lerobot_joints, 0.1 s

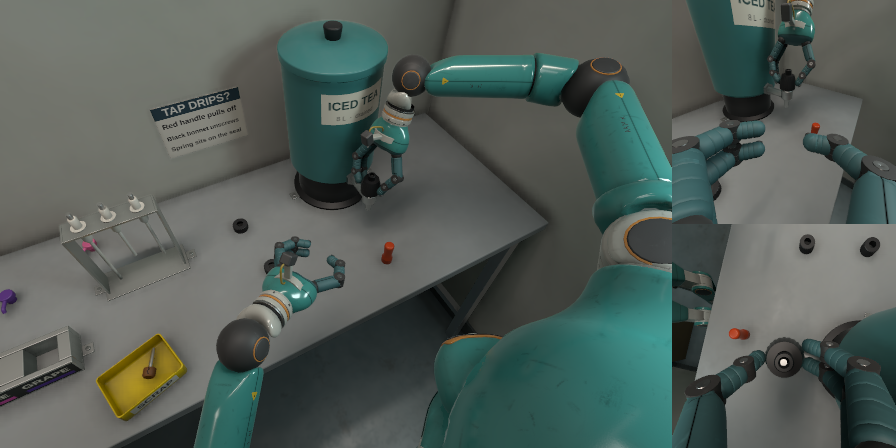R joints 87 82 -71 93 -66 73 -148, 509 -293 161, 2 34 -94, 100 -7 -1, 39, tips 0 -29 146, 12 28 147, -12 28 147. L joints 45 31 -32 114 -110 43 -113, 459 -78 171, 26 -93 -27, -96 -27 0, 36, tips 0 27 130, 12 -26 130, -12 -26 131. Torso joints 450. Base. Camera 174 204 756, 41 -47 -78, -74 -67 1
{"right_j1.pos": 87.1, "right_j2.pos": 81.7, "right_j3.pos": -71.3, "right_j4.pos": 93.4, "right_j5.pos": -66.4, "right_j6.pos": 72.7, "right_j7.pos": -148.1, "right_grip.pos": 31, "right_thumb_x.pos": 0.0, "right_thumb_y.pos": -28.9, "right_thumb_z.pos": 145.6, "right_index_x.pos": 11.5, "right_index_y.pos": 27.6, "right_index_z.pos": 146.7, "right_middle_x.pos": -11.5, "right_middle_y.pos": 27.7, "right_middle_z.pos": 146.9, "left_j1.pos": 45.2, "left_j2.pos": 31.4, "left_j3.pos": -32.2, "left_j4.pos": 113.7, "left_j5.pos": -109.9, "left_j6.pos": 43.5, "left_j7.pos": -113.1, "left_grip.pos": 29, "left_thumb_x.pos": 0.0, "left_thumb_y.pos": 27.3, "left_thumb_z.pos": 129.6, "left_index_x.pos": 11.5, "left_index_y.pos": -25.9, "left_index_z.pos": 130.4, "left_middle_x.pos": -11.5, "left_middle_y.pos": -26.4, "left_middle_z.pos": 130.6, "t1.pos": 449.9, "forward.pos": 0.0, "left.pos": 0.0, "turn_left.pos": 0.0}

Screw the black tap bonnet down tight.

{"right_j1.pos": 87.2, "right_j2.pos": 81.5, "right_j3.pos": -71.2, "right_j4.pos": 93.2, "right_j5.pos": -66.4, "right_j6.pos": 72.9, "right_j7.pos": -148.7, "right_grip.pos": 16, "right_thumb_x.pos": 0.0, "right_thumb_y.pos": -11.4, "right_thumb_z.pos": 139.6, "right_index_x.pos": 11.5, "right_index_y.pos": 14.0, "right_index_z.pos": 142.7, "right_middle_x.pos": -11.5, "right_middle_y.pos": 14.3, "right_middle_z.pos": 143.0, "left_j1.pos": 45.2, "left_j2.pos": 31.4, "left_j3.pos": -32.2, "left_j4.pos": 113.7, "left_j5.pos": -109.8, "left_j6.pos": 43.5, "left_j7.pos": -113.2, "left_grip.pos": 29, "left_thumb_x.pos": 0.0, "left_thumb_y.pos": 27.2, "left_thumb_z.pos": 130.0, "left_index_x.pos": 11.5, "left_index_y.pos": -26.0, "left_index_z.pos": 130.3, "left_middle_x.pos": -11.5, "left_middle_y.pos": -26.0, "left_middle_z.pos": 130.5, "t1.pos": 449.9, "forward.pos": 0.0, "left.pos": 0.0, "turn_left.pos": 0.0}
